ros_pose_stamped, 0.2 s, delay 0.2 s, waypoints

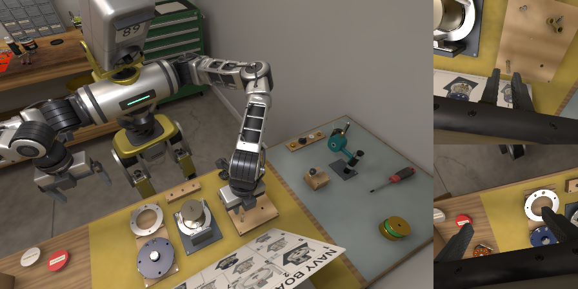R 256 -248 187, 0 0 -100, 17 99 0, 110. L 526 92 111, -1 0 -100, 17 99 0, 20. Base. Camera 719 -96 692, -56 35 -75, 57 82 -5
right_pose: {position: {x: 0.2560, y: -0.2477, z: 0.1866}, orientation: {x: 0.084, y: 0.996, z: 0.000, w: 0.001}}
right_gripper: {position: 0.1100}
left_pose: {position: {x: 0.5263, y: 0.0921, z: 0.1111}, orientation: {x: -0.086, y: -0.996, z: 0.000, w: 0.003}}
left_gripper: {position: 0.0195}
base: {forward: 0.0000, left: 0.0000, turn_left: 0.000}

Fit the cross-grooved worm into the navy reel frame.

right_pose: {position: {x: 0.2559, y: -0.2478, z: 0.1865}, orientation: {x: 0.082, y: 0.997, z: -0.001, w: 0.001}}
left_pose: {position: {x: 0.5305, y: 0.0977, z: 0.0966}, orientation: {x: -0.083, y: -0.997, z: -0.001, w: -0.002}}
base: {forward: 0.0000, left: 0.0000, turn_left: -0.001}
